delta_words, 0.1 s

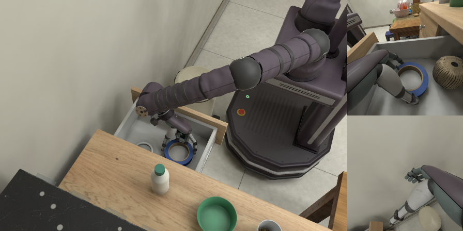R 205 727 1185, -70 49 -52, -50 19 84, 114, tips 15 -24 137, 21 109 141, 4 109 141, -13 110 136, -28 111 118. L 42 1156 563, -4 89 -45, -100 0 10, 71, tips 15 15 140, 15 -104 141, 7 -38 65, -9 -37 57, -23 -35 52. Camera 1180, 2 85 53, 100 -2 0

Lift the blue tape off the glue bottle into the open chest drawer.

R right 0 tipaway 0 L down 1 tipaway 0 close 15t501483503i500521502m500500500r500500500l500500500
